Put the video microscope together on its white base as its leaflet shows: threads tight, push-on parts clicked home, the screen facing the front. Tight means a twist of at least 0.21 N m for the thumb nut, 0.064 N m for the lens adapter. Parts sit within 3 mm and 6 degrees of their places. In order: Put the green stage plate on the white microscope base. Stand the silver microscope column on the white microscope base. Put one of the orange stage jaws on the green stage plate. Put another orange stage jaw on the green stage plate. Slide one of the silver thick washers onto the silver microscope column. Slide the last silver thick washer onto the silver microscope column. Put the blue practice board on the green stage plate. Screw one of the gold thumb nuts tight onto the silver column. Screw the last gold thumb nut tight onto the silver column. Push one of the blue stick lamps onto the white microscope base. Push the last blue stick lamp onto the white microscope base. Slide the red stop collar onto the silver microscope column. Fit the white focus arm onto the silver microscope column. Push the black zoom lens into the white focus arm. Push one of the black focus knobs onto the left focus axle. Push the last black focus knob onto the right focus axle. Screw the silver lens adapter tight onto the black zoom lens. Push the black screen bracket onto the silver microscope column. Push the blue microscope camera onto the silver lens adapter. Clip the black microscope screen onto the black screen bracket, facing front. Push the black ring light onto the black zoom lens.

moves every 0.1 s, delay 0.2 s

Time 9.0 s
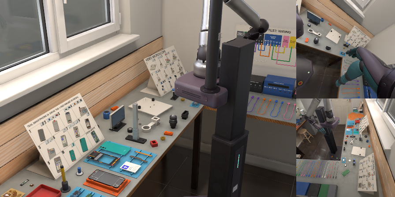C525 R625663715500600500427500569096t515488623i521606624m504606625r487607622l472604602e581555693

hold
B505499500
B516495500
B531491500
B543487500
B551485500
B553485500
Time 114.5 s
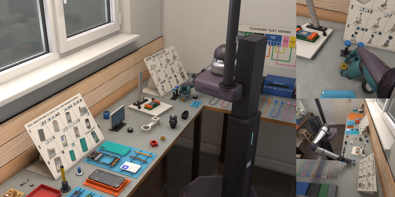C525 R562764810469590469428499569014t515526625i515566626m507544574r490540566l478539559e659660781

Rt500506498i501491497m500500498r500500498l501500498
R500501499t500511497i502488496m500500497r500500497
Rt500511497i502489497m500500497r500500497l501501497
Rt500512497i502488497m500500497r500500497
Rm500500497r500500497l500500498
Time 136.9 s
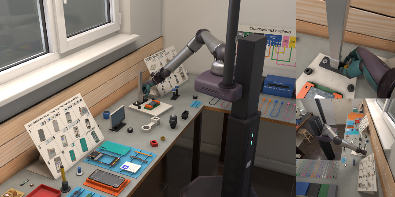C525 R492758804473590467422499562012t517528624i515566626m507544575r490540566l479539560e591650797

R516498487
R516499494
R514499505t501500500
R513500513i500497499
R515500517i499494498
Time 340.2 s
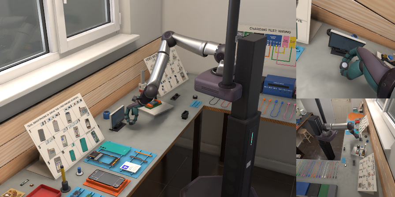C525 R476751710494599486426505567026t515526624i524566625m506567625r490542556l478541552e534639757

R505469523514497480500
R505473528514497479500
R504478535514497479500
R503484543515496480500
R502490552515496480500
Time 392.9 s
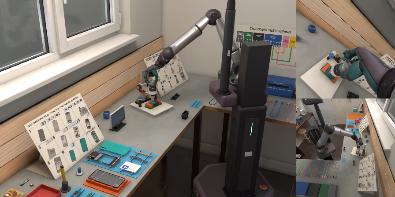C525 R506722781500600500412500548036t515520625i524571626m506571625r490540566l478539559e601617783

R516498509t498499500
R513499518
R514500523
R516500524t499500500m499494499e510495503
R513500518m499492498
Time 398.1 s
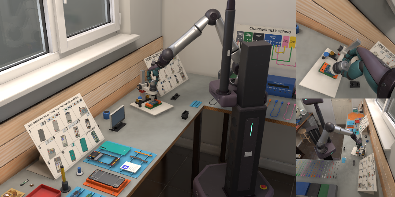C525 R509721784500600500430500571032t510521624i524568625m506568626r490543556l478542551e600615779

Rt504494500i500507500m500508500r500497504l500499503
Rt503498500i500504500m500504500r500500505l501498506
Rt502501500i500501500r500500503l500500503
Rl500500503
Rr500500502l500500502
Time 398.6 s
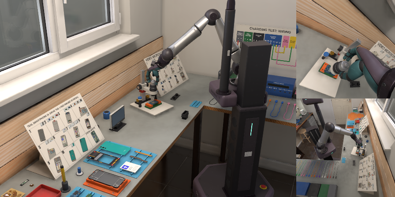C525 R509722784500600500430500572046t514516624i524577625m506577626r490541561l478540556e600615779

Rr500500502
Rr500500502
Rr500500502l501500501
hold
Rr500499501
Rr500499501l500499501
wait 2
R501491500t500494500i500506500m500506500
R502482499
R505467495500499500500i500505500
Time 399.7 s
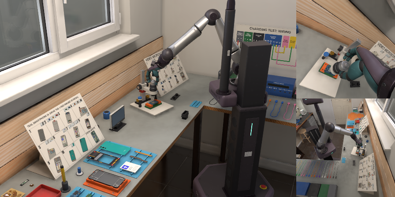C525 R509722784500600500430500572046t515516624i524577625m506578626r490540566l478539560e600615779

R512460489500497500500
R525469478500495500500
R539486467500494500500
R547503460500494500500
R550512457500494500500
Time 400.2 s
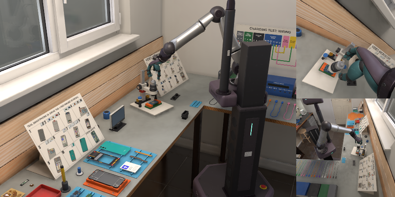C525 R514710779500600500428500569058t515510624i524583625m506583626r490540566l478539560e611608776

R550520458500493500500
R549526460500493499500
R546533463500493499500
R543540467500493499500
R539546471499493500500e479506493
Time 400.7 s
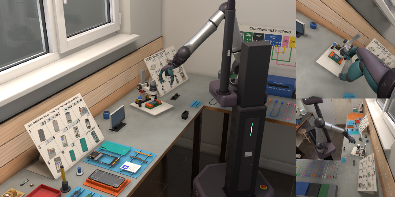C525 R535716762499600501421499562058t515510624i524583625m506583626r490540566l478539560e619604768

R537550473499492500500
R536552474499492500500
R534551475500493500500
R530547478500494500500
R525541482499495500500
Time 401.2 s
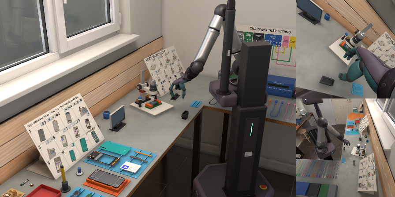C525 R551737750500600500415500553058t515510624i524583625m506583626r490540566l478539560e605609766

R517531488499496500500
R510521493
R505512497
hold
hold
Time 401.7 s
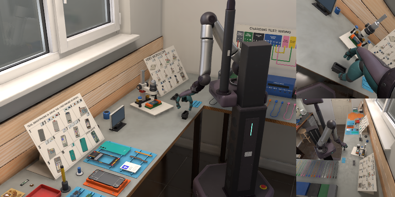C525 R559751744500600500412500547058t515510624i524583625m506583626r490540566l478539560e590619767

hold
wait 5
R501504501t500513500i500488500m500488500
R502508501
R502514501t500512500i500488500m500487500
R502517500t500510500i500488500m500487500
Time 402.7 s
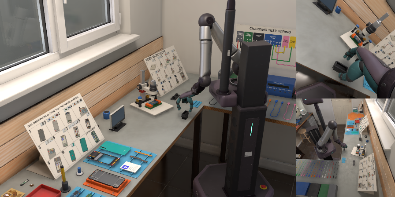C525 R559753744500600500412500547045t515517624i524576625m506576626r490540566l478539560e588621767

R501515500t500509500i500488500m500487500
R501511500t500510500m500494499
Rt501504499i499498499m500497498
R502505500t502516495i498495498m500493497r500500498l501501498
Rt503526490i498489496m499488495r500500497
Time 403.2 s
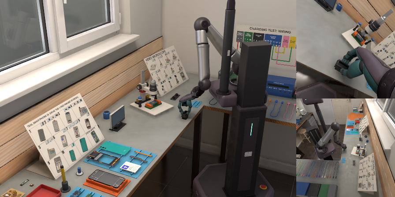C525 R559758744500600500412500547021t514527625i524563626m506563626r490540566l478539560e583626768

Rt503528489i498487495m499487494r500500497l501500497
Rt503529489i498486495m499486494r500500497l501500497
Rr500500497
Ri498487496r500500497l500500498
Rr500500497l500500498
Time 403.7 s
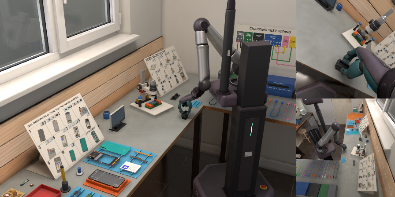C525 R559759744500600500412500547019t514528624i524562625m506562625r490540562l479539556e583626768

hold
Rr500501498l500501498
R501498500
R501491501
R494480505500501500500m500486495r500501499l500501498
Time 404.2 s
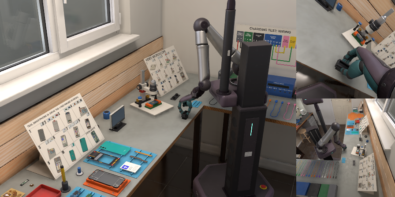C525 R559759744500600500412500547019t514528624i523562625m506562625r490541558l479540553e583626768

R481468511500502500500
R468459517500504500500
R460455521500504500500i498486495r499501499
R457453523500505500500
R456452524500505500500
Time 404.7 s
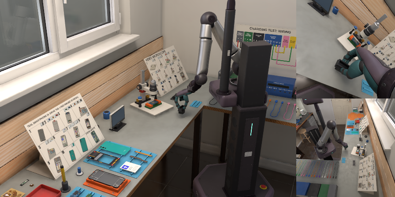C525 R550746749500600500414500550019t514528624i524563625m507562626r490542557l478541551e597614768

R455451524500505501500
R455451524500505501500
R456451523500505501500
R456452523500505500500
R457452524500505500500
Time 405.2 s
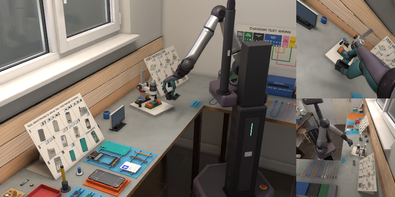C525 R531726759500600500418500557019t514528624i524563625m507562626r490542556l478541551e609608769

R456452524500504500500
R457454526500505500500
R457456529500505500500
R459460536500505501500
R461466543500505501500
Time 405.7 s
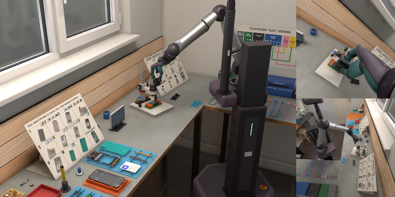C525 R512706770500600500422500563019t514528624i524563625m507562626r490542556l478541551e609609774

R465473550500505501500
R469480556500505500500
R473486555500505500500
R478491551500505501500
R483497539
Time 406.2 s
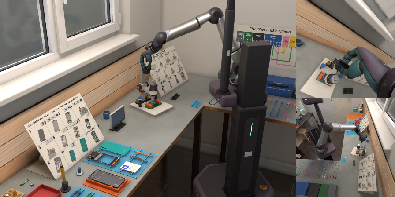C525 R496695791500600499427501568019t514528624i524563625m507562626r490542556l478541551e603615783

R490503524501502501500
R496506511
hold
hold
hold
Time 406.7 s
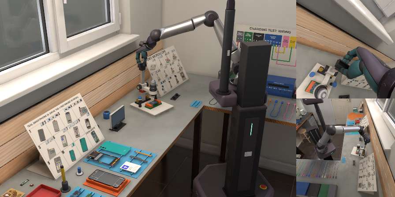C525 R491696801499600500429500571019t514528624i524563625m507562626r490542556l478541551e599619787

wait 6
R501498498
hold
hold
hold
R502499498502499500500
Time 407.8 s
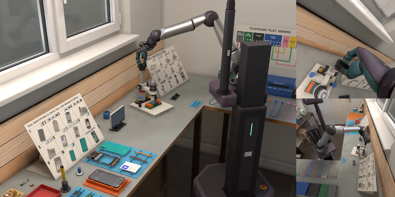C525 R491696801499600500429499571019t514528624i524563625m507562626r490542556l478541551e599619787

R502500497503498500500
R502502497e498499495
R501503498e497500496
R501504499
R502505500
R502506500
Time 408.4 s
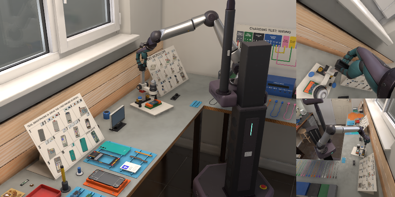C525 R491697801499600503428498569019t514528624i524563625m507562626r490542556l478541551e599619786

R501499500
hold
hold
hold
hold
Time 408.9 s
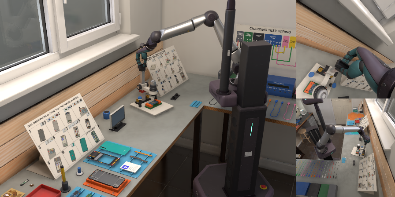C525 R491697801499600503428498569019t514528624i524562625m507562626r490542556l478541551e599619786

hold
R502498500
R502496499
hold
R501497499500500500500
hold
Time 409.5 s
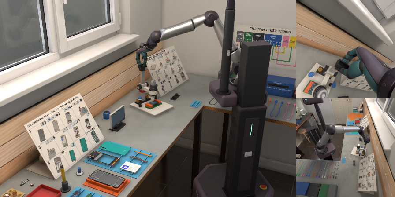C525 R491696801499600503428498569019t514528624i524562625m507562626r490542556l478541551e599619786

hold
hold
Rt504528490i498487496m499485493r500501499
R501499500
R501500501501500500500
R501502501
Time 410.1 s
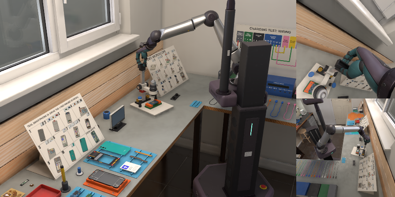C525 R491696801500600503428498569019t515528624i524563626m507562626r490543556l478541551e599619786

R502504500
R502505499
R502505499
R501505499
R501505499
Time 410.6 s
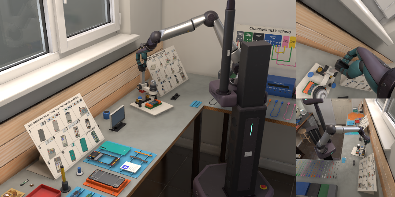C525 R491698801499600503428497569019t515528624i524563626m507562626r490543556l478541551e598619786

R501505499
R502505499
R502505499
R501505499
R501505499
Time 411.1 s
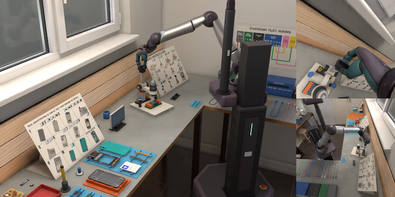C525 R491701801500600503428497569019t515528624i524563626m507562626r490543556l478541551e598620786

R501504499
hold
hold
R501499499
hold
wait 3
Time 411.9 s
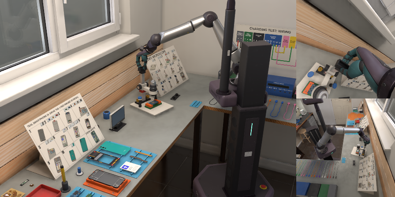C525 R491702802500600503428497569019t515528624i524563626m507562625r490543556l478541551e597620786

hold
Rt504532487i498485494m498484492
R501502498t504535485i498484493m498482491
R501504498i498483494
R501505499m500483492
R501507499i497484494
R501509499
R501511498
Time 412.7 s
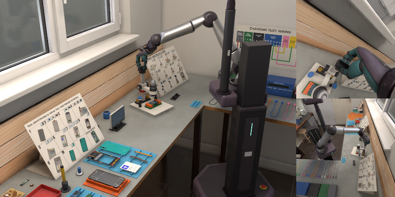C525 R491702802499600504428497569019t515528624i525562625m506562625r490543556l478541551e597620786

R501513499
R502515499i497483494m499482492
R502516499
R502517498
hold
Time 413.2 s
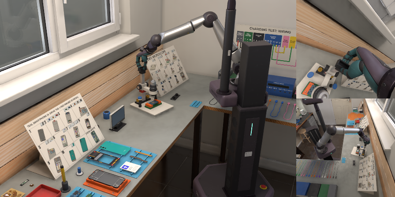C525 R491702802499600504428496569019t514528624i524562625m507562625r490543556l478541551e597621786

R501517498
R500500500500500499500
R500500499
hold
hold
hold
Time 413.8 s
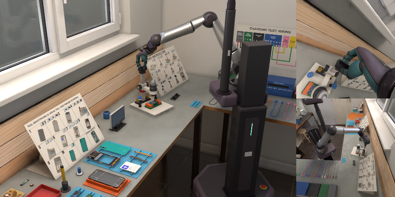C525 R491702802499600504428497570019t514528624i524562625m507562625r490543556l478541551e597621786

hold
R501501498499500500500t503523493i498490497m498489496
Rt500504499i500498499m500498499
R501500498t500498500i500502500m500501500
Rt500497500i500504500m501503500
R502499498t501493500i500508500m500509500r500499501l500499501
R502497499t501493500i500508500m500510499r500499502l501497503
R502493500t501497500i500505500m499507500r500498506l501498505
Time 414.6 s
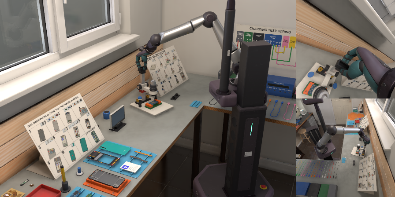C525 R491702801500600503428498570025t514525624i524565625m507565626r490543556l478541551e597621786

R502488500t500501500m499502500r500499504
R501476499m499499500
R501464499r500500502l500501503
R501459499
R501461499499500500500r500500502l500500503
